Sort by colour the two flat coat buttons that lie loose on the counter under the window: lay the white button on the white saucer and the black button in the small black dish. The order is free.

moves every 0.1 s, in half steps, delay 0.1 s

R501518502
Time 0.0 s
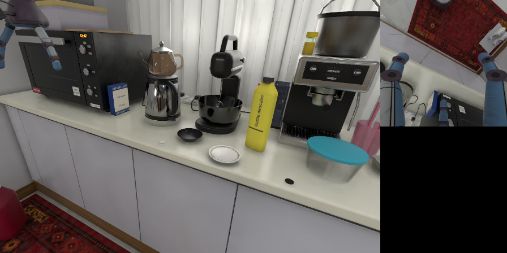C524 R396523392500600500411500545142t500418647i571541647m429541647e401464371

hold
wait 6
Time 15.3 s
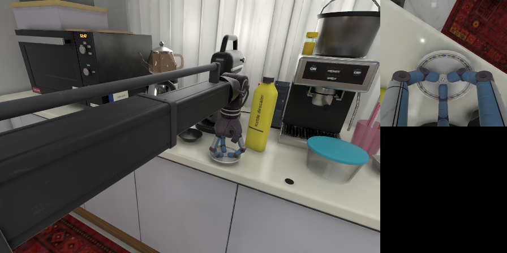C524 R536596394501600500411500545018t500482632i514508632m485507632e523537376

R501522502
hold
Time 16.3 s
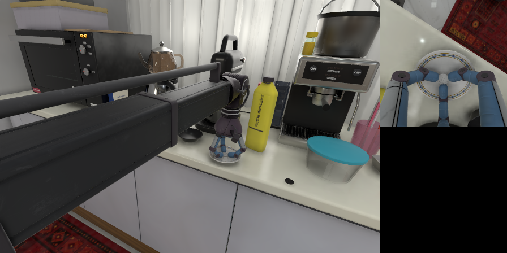C524 R536595394500600500411500545021t500481632i516509632m484509632e523537376

Rm499501500
hold
Rt500499501
hold
R501522502m499501501
R501516502e492492481
R501504502e492480481
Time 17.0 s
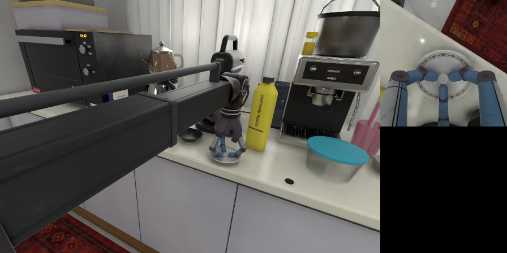C524 R536595394500600500411500545023t500480632i516509632m484509632e523537376

R501494502e492470481
R501494502t500501500i501501500e490472483
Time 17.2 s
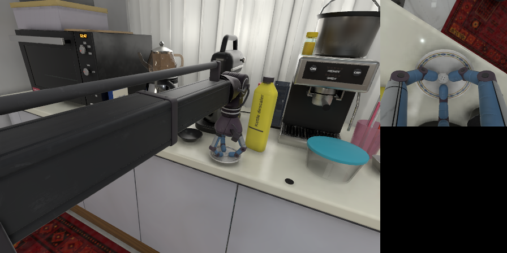C524 R536594394500600500411500545023t500479632i516509632m483510632e523536376

hold
hold
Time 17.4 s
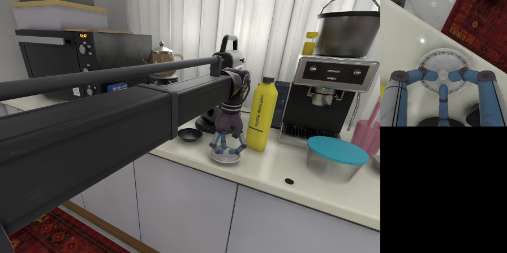C524 R536591394500600500411500545024t500479632i517509632m483510632e523533376

hold
R518524485t500498500i502501500m498501500
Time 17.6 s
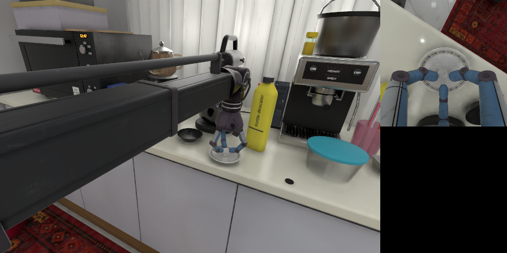C524 R536590394500600500411500545024t500480632i517510632m483510632e523532376

R539524465t500493500i506503500m494504500
R564524445
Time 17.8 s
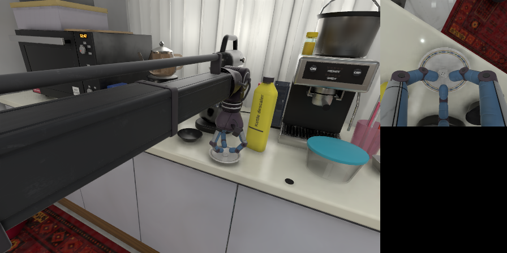C524 R536591394500600500411500545024t500480632i518510632m483510632e524532376

R580524436
R590524434
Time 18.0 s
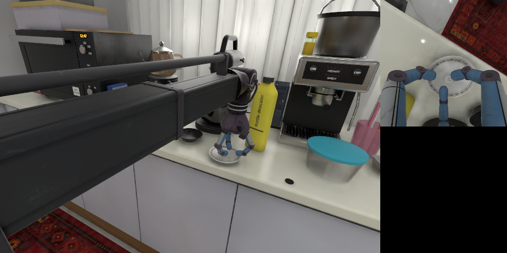C524 R541591389500600500411500545034t500475632i522512632m479512632e528532372

R593524434
R595524438
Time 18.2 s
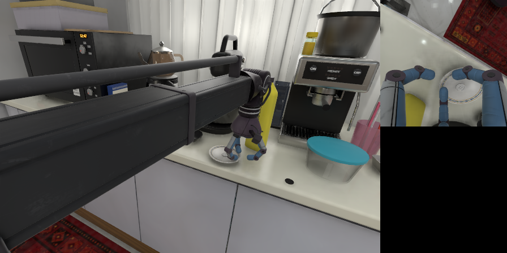C524 R549591383500600500411500545037t500473632i523513632m477513632e535532366

R595524438
R597524439
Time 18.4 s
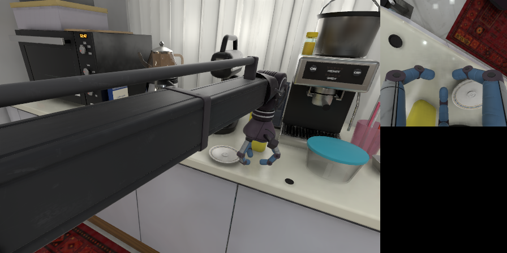C524 R557591378500600500411500545037t500473632i523513632m477513632e542532361

R595524440
R581524448
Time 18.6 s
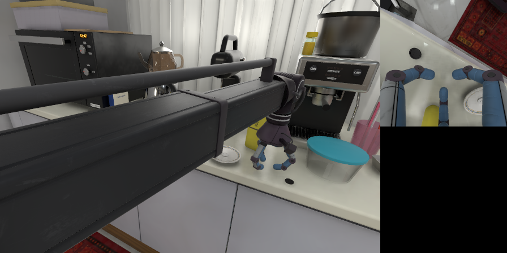C524 R566591372500600500411500545037t500473632i523513632m477514632e550532357

R563524458
R539522475
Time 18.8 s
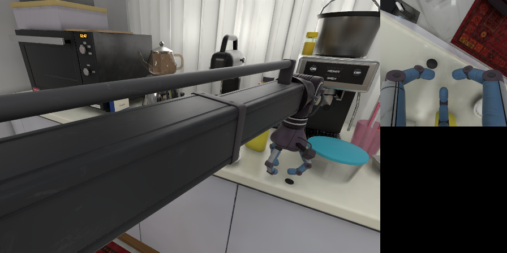C524 R574591367500600500411500545037t500473632i523513632m477514632e557532352

R517522490
hold
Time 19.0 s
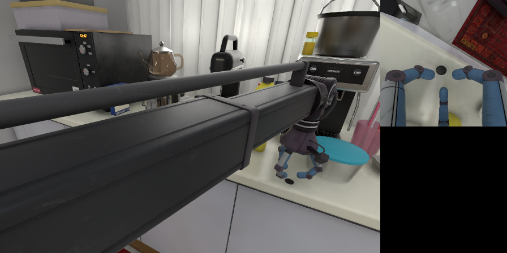C524 R578591364500600500411500545037t500473632i523513632m477514632e561532350

hold
hold
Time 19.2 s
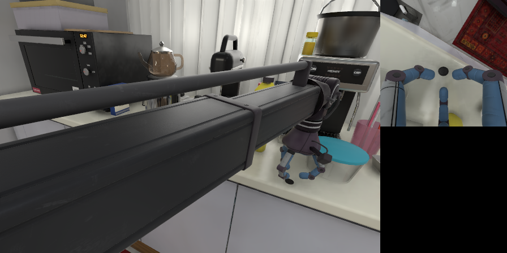C524 R579591364500600500411500545037t500473632i523513632m477514632e561532350

R501534502e490510483
R501546502e490522483
R501554502e490532483
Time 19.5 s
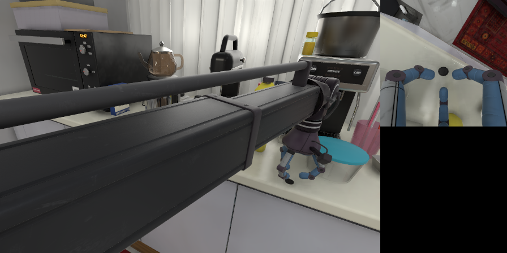C524 R579591364500600500411500545037t500473632i523513632m477514632e561532350

R501548502e490526483
hold
